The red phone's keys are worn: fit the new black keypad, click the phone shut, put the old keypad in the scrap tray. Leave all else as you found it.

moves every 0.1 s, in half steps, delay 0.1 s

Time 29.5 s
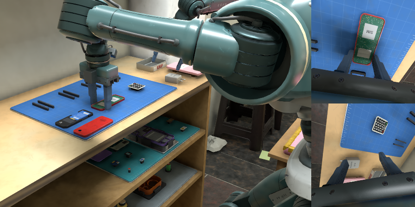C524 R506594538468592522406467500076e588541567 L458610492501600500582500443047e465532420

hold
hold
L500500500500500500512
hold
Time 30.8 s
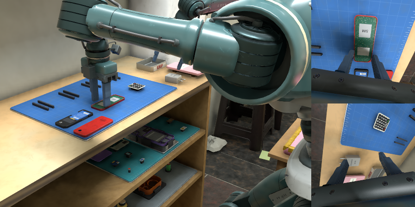C524 R506594538468592522406467500076e587541567 L459606492500600500562500422035e465532420

L503494505500594500500
L502494503500594500500e499504503
L502494503500594500500
L503494505500594500500
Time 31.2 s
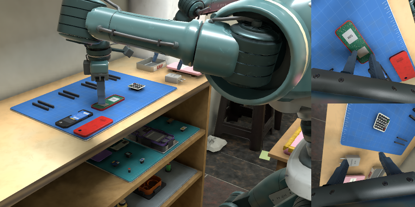C524 R506594538468592522406467500076e587541567 L459605493500600500496500400031e465533420

L504496502500580500500
L501496502500560500500e501498504
L501498502498534501500
hold
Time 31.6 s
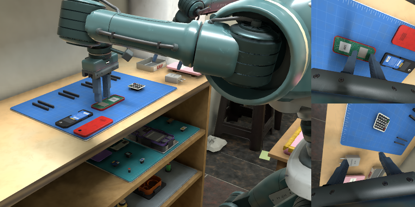C524 R506594538468592522406467500076e587541567 L460604493500600500445500416031e465533420

L500500500500502500500
hold
hold
L500514500
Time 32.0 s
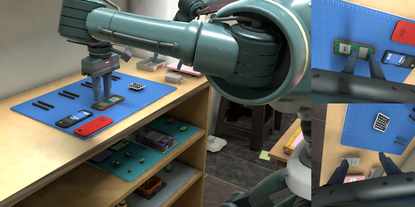C524 R506594538468592522406467500076e587541567 L460604493500600500443500418031e465533420

L500528500501498497500
L500526500
L500514500500500500500
hold
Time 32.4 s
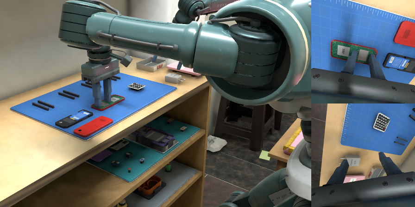C524 R506594538468592522406467500076e587541567 L460609493501600500444501417031e465536421

L502504499500500500487
hold
hold
L502504499
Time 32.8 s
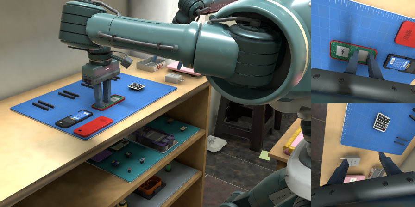C524 R506594538468592522406467500076e587541567 L460609493501600500444501417022e465536420

hold
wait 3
L500496500
L498490497
L482480488
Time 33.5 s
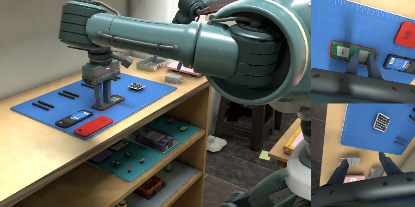C524 R506594538468592522406467500076e587541567 L460608493501600500444501417021e465536420

R496500498499502498484 L461478475
R479504490493512493500 L434486460
R459506482484526487500 L414496445e490500461
R436510474475542478500 L404500437e491502462
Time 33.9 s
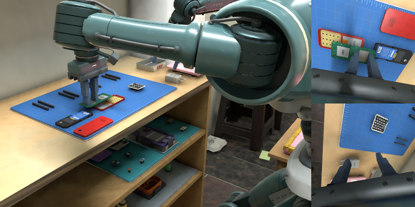C524 R502594536475595519405473512060e580541565 L447605485501600500444501417021e463535413

R420512465470552474500 L408502439498500501500e494508470
R421518459470552474500 L427514450e497514478
R432526461473546478500 L446522464e498516489
R455530473484528487500 L470522481e498512501
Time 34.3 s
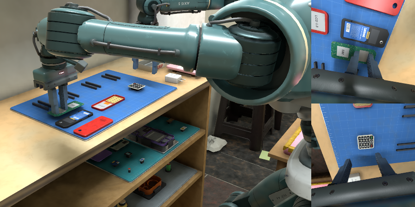C524 R485598528498600502413497550060e557544554 L430608474501600500444501417021e462538408

R475532485495510496500 L491518494
R491520494 L500510500
R497506499
hold
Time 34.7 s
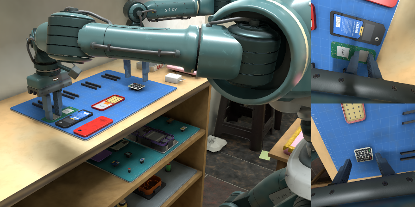C524 R482603526500600500416500554060e553546550 L428610474501600500444501417021e462539409

hold
hold
R499520503500504500500
R498538504501506502500
R499534503501504502500
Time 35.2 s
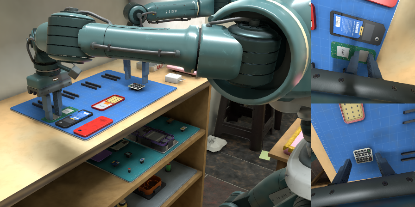C524 R482607526500600500417499556060e553548550 L428610474501600500444501417021e462539409

R500518500500502500500
R500510500
R500506500500500500485
hold
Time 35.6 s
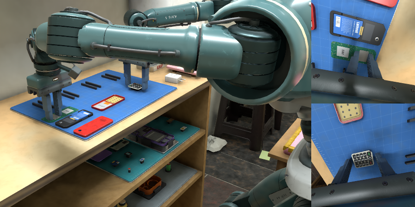C524 R482610526499600500418499557055e553549550 L428610474501600500444501417021e462539409

R499500498
hold
hold
hold
R504472502503496501500 L500502500500500500510
